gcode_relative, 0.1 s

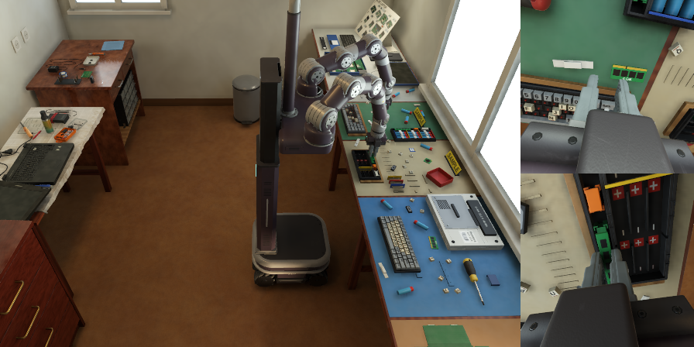R 403 78 50, 0 0 -100, -100 1 0, 13. L 494 358 96, -1 -1 -100, 0 -100 1, 25. Base. Camera -216 -1641 1435, 1 75 -66, 100 -2 0

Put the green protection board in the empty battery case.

T1 G91 G1 X1.0 Y-0.8 Z-4.3 A0.0 B0.0 C0.0 S0.0
